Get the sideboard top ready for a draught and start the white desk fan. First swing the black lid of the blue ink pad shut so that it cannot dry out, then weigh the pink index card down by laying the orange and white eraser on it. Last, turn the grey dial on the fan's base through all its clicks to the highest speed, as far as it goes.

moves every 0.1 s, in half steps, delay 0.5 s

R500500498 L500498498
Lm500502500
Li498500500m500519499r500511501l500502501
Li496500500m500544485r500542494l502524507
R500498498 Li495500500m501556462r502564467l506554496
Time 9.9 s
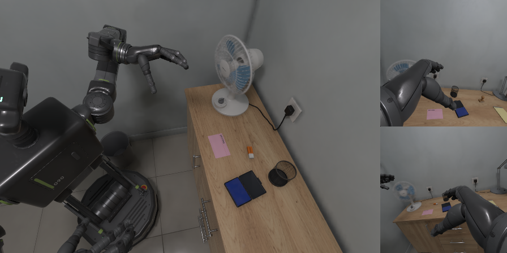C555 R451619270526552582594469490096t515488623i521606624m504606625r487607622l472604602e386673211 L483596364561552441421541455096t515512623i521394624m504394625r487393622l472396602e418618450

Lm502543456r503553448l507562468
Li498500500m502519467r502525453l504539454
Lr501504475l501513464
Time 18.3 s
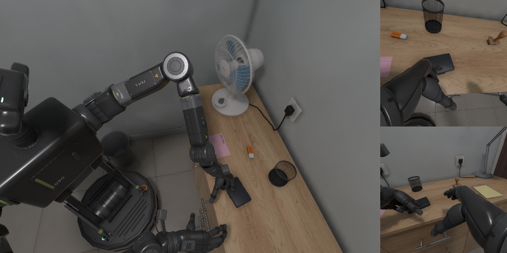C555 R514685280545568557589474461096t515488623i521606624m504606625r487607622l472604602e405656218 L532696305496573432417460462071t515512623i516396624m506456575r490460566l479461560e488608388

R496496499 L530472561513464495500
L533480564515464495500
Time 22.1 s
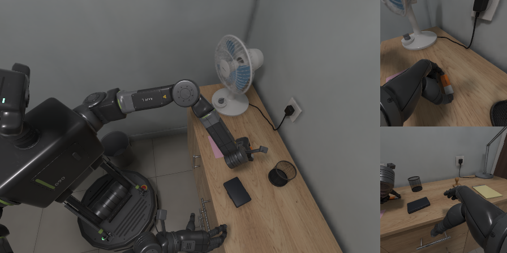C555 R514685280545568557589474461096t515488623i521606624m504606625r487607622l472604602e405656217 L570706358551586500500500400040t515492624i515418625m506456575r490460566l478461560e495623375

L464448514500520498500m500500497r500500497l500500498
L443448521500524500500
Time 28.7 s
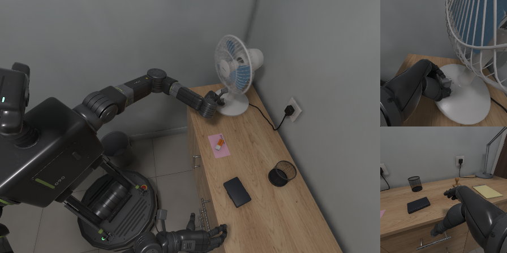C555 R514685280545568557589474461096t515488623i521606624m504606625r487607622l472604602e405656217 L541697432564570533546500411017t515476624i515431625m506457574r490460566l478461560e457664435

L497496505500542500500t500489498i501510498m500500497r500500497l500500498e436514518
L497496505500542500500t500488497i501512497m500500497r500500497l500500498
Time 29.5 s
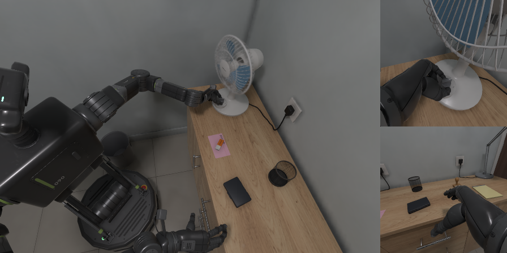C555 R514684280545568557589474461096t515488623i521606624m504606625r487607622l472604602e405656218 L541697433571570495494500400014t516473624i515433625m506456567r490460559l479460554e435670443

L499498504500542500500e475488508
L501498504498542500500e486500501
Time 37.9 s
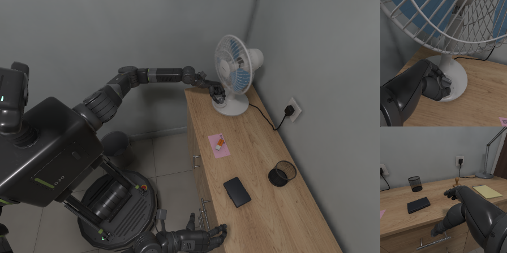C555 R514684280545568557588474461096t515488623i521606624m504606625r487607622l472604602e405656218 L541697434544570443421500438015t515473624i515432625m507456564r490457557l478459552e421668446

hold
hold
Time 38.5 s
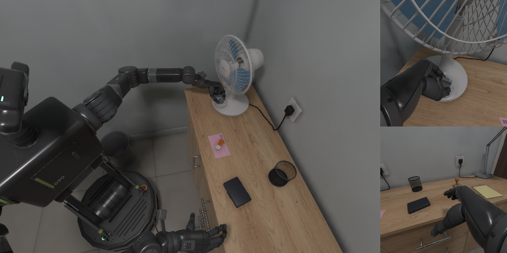C555 R514684280545568557588474461096t515488623i521606624m504606625r487607622l472604602e405656218 L541697434544570443421500438015t515473624i515432625m507455565r490458558l479459552e421668446

hold
hold
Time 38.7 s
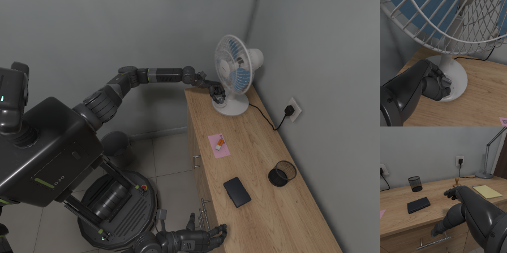C555 R514684280545568557588474461096t515488623i521606624m504606625r487607622l472604602e405656218 L541697434544570443421500438015t515473624i515432625m507455565r490458558l479459552e421668446

hold
hold
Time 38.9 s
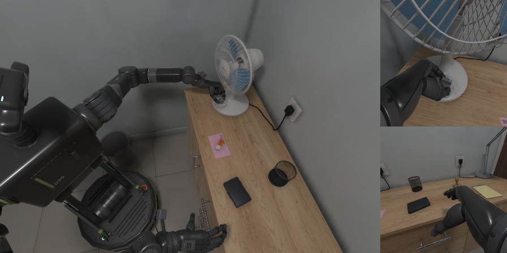C555 R514684280545568557588474461096t515488623i521606624m504606625r487607622l472604602e405656218 L541697434544570443421500438015t515473624i515432625m507455565r490458558l479459552e421668446

hold
hold
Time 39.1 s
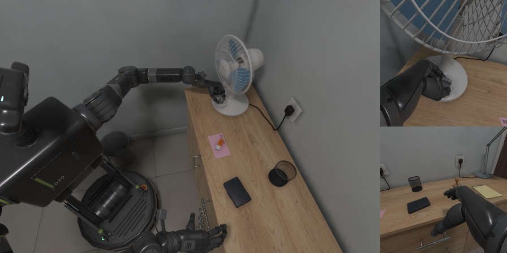C555 R514684280545568557588474461096t515488623i521606624m504606625r487607622l472604602e405656218 L541697434544570443421500438015t515473624i515432625m507455565r490458558l479459552e421668446

hold
hold
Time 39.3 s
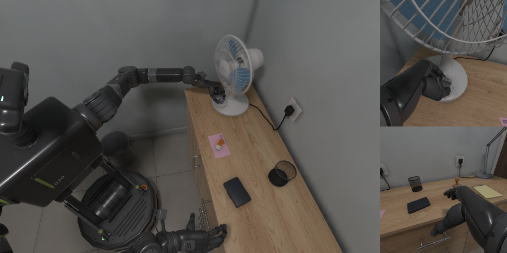C555 R514684280545568557588474461096t515488623i521606624m504606625r487607622l472604602e405656218 L541697434544570443421500438015t515473624i515432625m507455565r490458558l479459552e421668446

hold
L500498498500502500500t500496499l500500501
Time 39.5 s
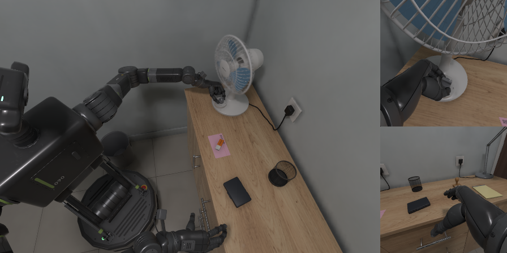C555 R514684280545568557588474461096t515488623i521606624m504606625r487607622l472604602e405656218 L541697434544570443421500438015t515473624i515432625m507455565r490458558l479459552e421668446

L500498498500504500500t500498500i500503500
L498498498500502498500t500501500i500499500l500500499
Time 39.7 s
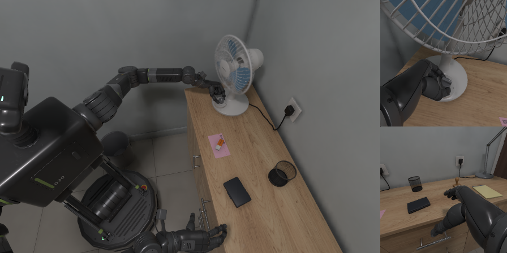C555 R514684280545568557588474461096t515488623i521606624m504606625r487607622l472604602e405656218 L541697434544570443421500438015t515473624i515432625m507455565r490458558l479459552e421668446

L498496498500498498500l500500499
L495496503500496500500t500502500i500498500
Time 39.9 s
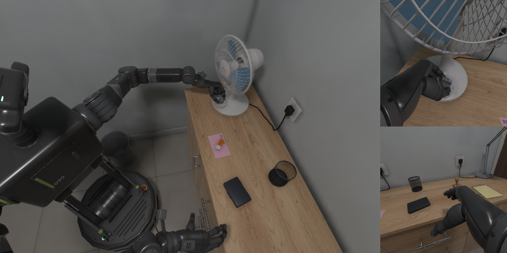C555 R514684280545568557588474461096t515488623i521606624m504606625r487607622l472604602e405656218 L541697434544570443421500438015t515473624i515432625m507455565r490458558l479459552e421668446

L490494510t500502500i500498500
L480486519500494500500t500504500i500496500
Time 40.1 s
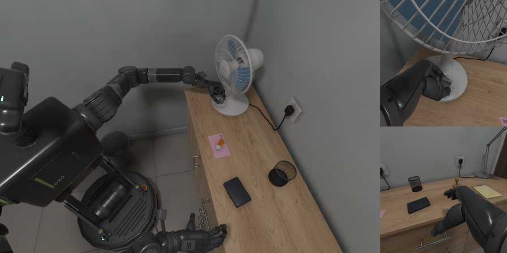C555 R514684280545568557588474461096t515488623i521606624m504606625r487607622l472604602e405656218 L541697434544570443421500439015t515474624i515432625m507455565r490458558l478459552e421668446

L468476523500488500500t500506500i500496500m500501504r500500502l500500501
L449466522500480500500i500497500m500501507r500500504l501502505e453528490
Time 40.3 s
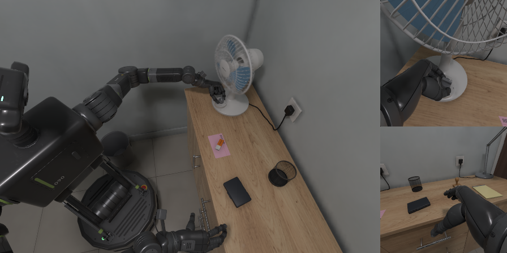C555 R514684280545568557588474461096t515488623i521606624m504606625r487607622l472604602e405656218 L541697434544569443421500439016t516474624i515431626m507455565r490458558l478459552e421668446

L430462518500474500500m500501507r500501504e436542481
L418464502500470500500m500500505l500501503
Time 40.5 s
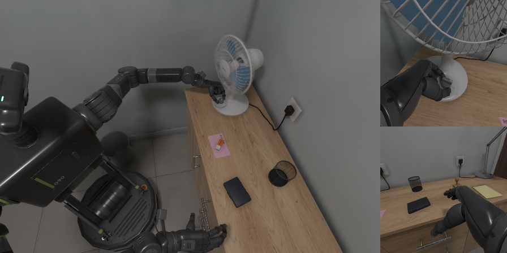C555 R514685280545568557589474461096t515488623i521606624m504606625r487607622l472604602e405656218 L540697434545569443421500438018t516475624i515430626m507455565r490458558l478459552e421668446

L413468487500470500500m500500503r500500502l500500502
L412474473500470500500r500500502l500500502
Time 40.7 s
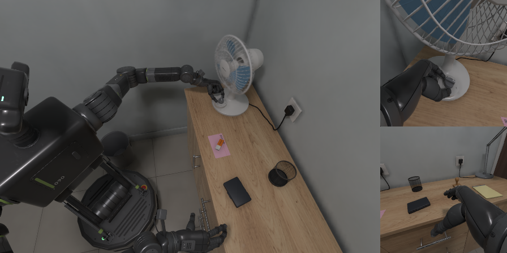C555 R514685280545568557589474461096t515488623i521606624m504606625r487607622l472604602e405656218 L538695437546569444423500436021t515477624i515428626m507455565r490458558l478459552e419668446

L416478465500472500500
L429482465500476500500r500500502l500500502
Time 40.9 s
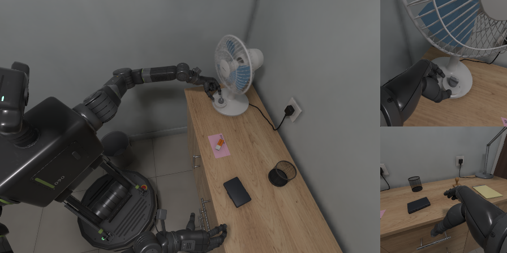C555 R514685280545568557589474461096t515488623i521606624m504606625r487607622l472604602e405656218 L533692439550569448428500430025t515481624i515426626m507456570r490458561l478460555e414670446

L444486469500482500500
L469490480500490500500r500501501
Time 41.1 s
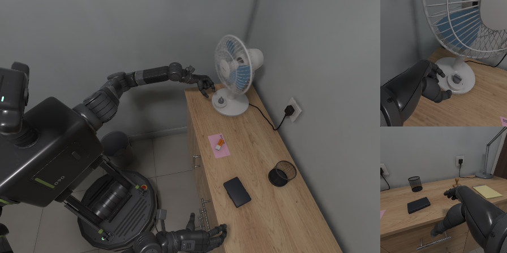C555 R514684280545568557589474461096t515488623i521606624m504606625r487607622l472604602e405656217 L526689440554569453434500425025t515481624i515426626m507456572r490459562l479461556e407675443

L490496490500496500500r500501501l501500501
L499498496
